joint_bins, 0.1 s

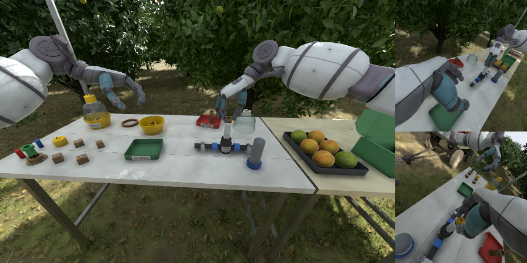R joints 135 43 -85 82 124 -78 -54, 799 -152 182, 1 0 -100, -5 100 0, 19, tips 21 39 153, 34 77 155, 9 79 155. L joints 113 54 -50 87 117 -78 15, 773 234 258, -37 -57 -74, -84 54 1, 60, tips 21 -18 153, 34 -98 154, 9 -98 154. Torso joints 269. Base. Head -1 30. Camera 271 -2 421, 86 -2 -51, -3 -100 0

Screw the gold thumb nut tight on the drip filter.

128 128 128 128 128 128 128 8 129 129 128 128 128 128 128 128 128 128 128 128 128 128 128 128 128 128 128 128 128 128 128 128 128 128 128 128 128 128 128 128
